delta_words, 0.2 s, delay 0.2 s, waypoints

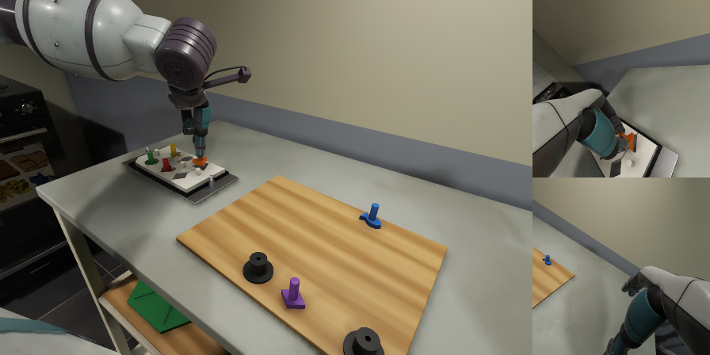R 387 131 99, 0 100 1, 60 0 80, 119, tips 21 -14 152, 30 130 154, 6 130 155. L -154 285 616, -1 100 1, 39 1 -92, 0, tips 22 -45 153, 24 -73 154, 9 -55 79. Camera 362, 1 51 86, 100 -3 0

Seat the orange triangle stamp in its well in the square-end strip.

R near 1 tipaway 0t500500500i500500500m500500500 L down 4 tipaway 0t501492498i501508498m500501500
